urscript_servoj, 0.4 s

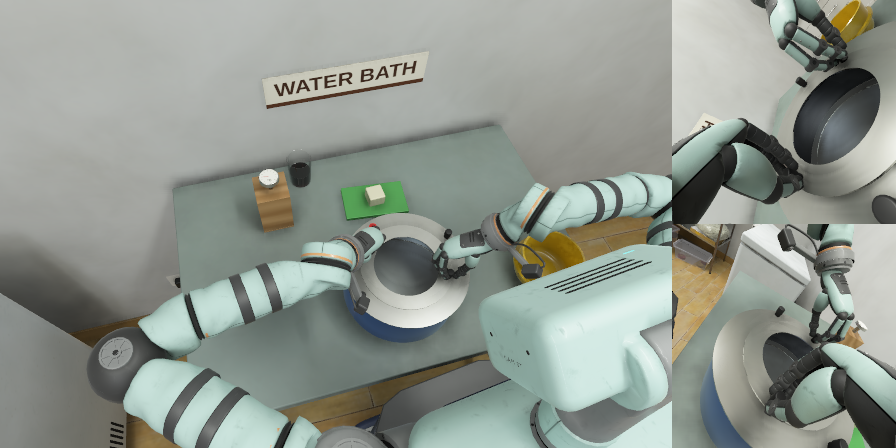R joints 67 65 -47 141 100 -77 54, 340 -74 133, -14 6 -99, 49 87 -2, 6, tips 12 30 105, 18 47 106, 3 49 105. L joints 82 67 -69 134 70 -55 48, 433 57 133, 24 -9 -97, -44 88 -19, 6, tips 13 -30 104, 18 -47 105, 4 -50 105. Torso joints 200. Base. Camera 93 252 870, 49 -19 -85, -34 -94 1
servoj([1.1683, 1.1277, -0.8280, 2.4649, 1.7519, -1.3423, 0.9455]) # right
rq_move(237) # right
set_thumb([0.012, 0.030, 0.105]) # right
set_index([0.018, 0.047, 0.106]) # right
set_middle([0.003, 0.049, 0.105]) # right
servoj([1.4268, 1.1741, -1.1982, 2.3459, 1.2192, -0.9626, 0.8369]) # left
rq_move(236) # left
set_thumb([0.013, -0.030, 0.104]) # left
set_index([0.018, -0.047, 0.105]) # left
set_middle([0.004, -0.050, 0.105]) # left
set_torso([0.200])
set_base([0.000, 0.000, 0.0000])

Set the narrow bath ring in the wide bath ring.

servoj([1.1624, 1.1258, -0.8314, 2.4640, 1.7443, -1.3414, 0.9429]) # right
rq_move(214) # right
set_thumb([0.012, 0.025, 0.105]) # right
set_index([0.018, 0.050, 0.106]) # right
set_middle([0.003, 0.052, 0.105]) # right
servoj([1.4200, 1.1709, -1.1997, 2.3448, 1.2089, -0.9627, 0.8388]) # left
rq_move(214) # left
set_thumb([0.013, -0.026, 0.104]) # left
set_index([0.018, -0.050, 0.105]) # left
set_middle([0.003, -0.053, 0.105]) # left
set_base([0.000, 0.000, -0.0002])
